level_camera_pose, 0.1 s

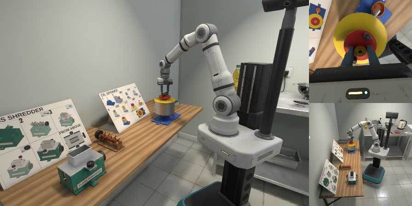R 75 323 1223, 0 100 0, 99 0 14, 33. Base. Camera 542, 0 31 95, 100 2 0
R519581556500600500599500514033 B500500500

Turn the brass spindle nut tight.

R519581556500600500597500526024
